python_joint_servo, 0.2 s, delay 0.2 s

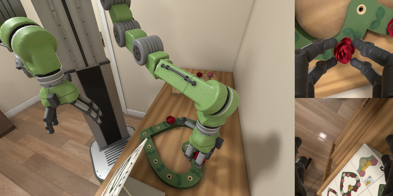R joints -16 -46 95 69 106 163 51, 387 -107 208, 0 0 -100, 31 95 0, 126, tips 18 -74 147, 18 74 147, -18 74 147, -18 -74 147. L joints 3 28 37 22 33 -106 -47, 628 223 55, -1 0 -100, -22 98 0, 22, tips 19 20 146, 18 -18 145, -18 -19 146, -18 19 146. Torso joints 741. Base. Camera 789 -28 512, -73 34 -58, 48 87 -8
right.servo_j([-0.287, -0.796, 1.662, 1.197, 1.856, 2.852, 0.886])
right.gripper.move(0.126)
right.move_thumb(0.018, -0.074, 0.147)
right.move_index(0.018, 0.074, 0.147)
right.move_middle(-0.018, 0.074, 0.147)
right.move_ring(-0.018, -0.074, 0.147)
left.servo_j([0.046, 0.482, 0.650, 0.386, 0.585, -1.846, -0.812])
left.gripper.move(0.022)
left.move_thumb(0.019, 0.020, 0.146)
left.move_index(0.018, -0.018, 0.145)
left.move_middle(-0.018, -0.019, 0.146)
left.move_ring(-0.018, 0.019, 0.146)
torso.move(0.741)
base.move(0.000, 0.000, 0.000)

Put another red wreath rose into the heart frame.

right.servo_j([-0.288, -0.795, 1.662, 1.195, 1.856, 2.852, 0.887])
left.servo_j([0.046, 0.494, 0.622, 0.385, 0.570, -1.816, -0.827])
left.gripper.move(0.007)
left.move_thumb(0.019, 0.017, 0.145)
left.move_index(0.018, -0.013, 0.144)
left.move_middle(-0.018, -0.011, 0.144)
left.move_ring(-0.018, 0.013, 0.144)
